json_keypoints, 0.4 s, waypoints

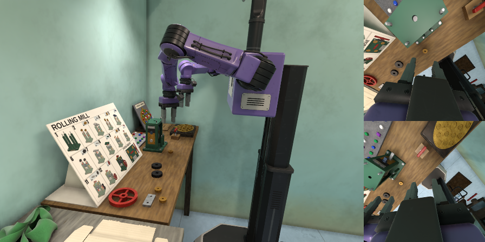R 370 -210 232, 0 0 -100, -63 -78 0, 40. L 425 -27 178, 1 -1 -100, -77 -64 0, 44. Base. Camera 214 1000 452, 13 -96 -25, -99 -15 4
{"right": {"points": [369.5, -210.7, 352.4, 388.4, -187.0, 232.5, 350.8, -233.2, 232.3]}, "left": {"points": [424.3, -26.0, 298.4, 400.4, -47.7, 178.5, 449.7, -7.1, 178.3]}, "base": [0.0, 0.0, 0.000]}

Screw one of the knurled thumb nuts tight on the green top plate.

{"right": {"points": [371.0, -209.4, 351.9, 389.9, -185.9, 231.9, 351.5, -232.4, 231.9]}, "left": {"points": [405.3, -16.2, 191.1, 396.6, -44.9, 71.2, 414.6, 11.2, 70.9]}}
